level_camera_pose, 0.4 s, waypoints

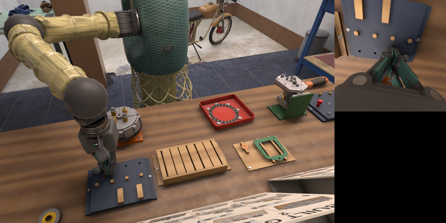R -181 491 355, 0 100 0, -100 0 -7, 1. Base. Camera 529, -3 65 76, 100 4 0
R455623339500600500400500493001 B500500500

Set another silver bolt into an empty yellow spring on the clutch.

R455608339500600500400500493000
